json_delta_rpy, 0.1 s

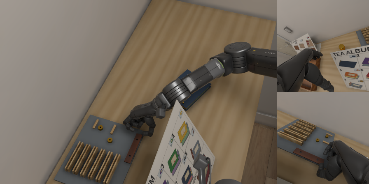R 585 -289 25, 16 32 -94, 88 -47 -1, 16, tips 17 25 107, 17 69 107, 6 43 74, -10 40 66, -21 39 60. L 587 171 318, 0 0 -100, -100 0 0, 96, tips 15 12 123, 21 -106 124, 4 -106 125, -13 -107 122, -28 -104 102. Base. Camera 649 405 1116, -6 -63 -78, -99 13 -2

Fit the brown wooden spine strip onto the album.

{"right": {"position": {"x": 1.9, "y": 4.0, "z": -5.1}, "grip": 0.17}}
